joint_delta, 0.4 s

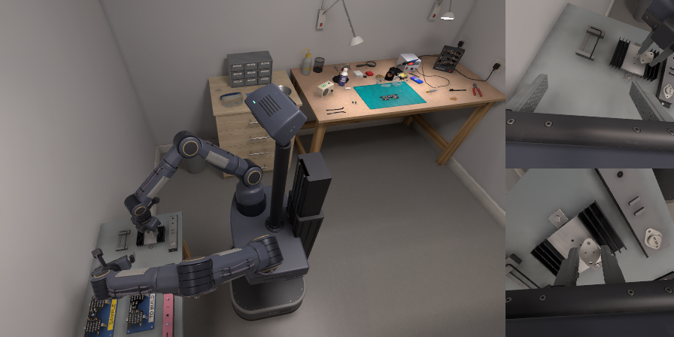R joints -20 50 0 78 -21 61 -27, 537 -46 55, 0 0 -100, -86 51 0, 28. L joints 9 44 13 69 17 56 97, 632 110 152, 22 -67 -70, -95 -31 0, 110. Torso joints 444. Base. Camera 179 595 1150, -11 -65 -75, -98 18 0

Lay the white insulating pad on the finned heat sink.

R544527568453445532218497 B500500500
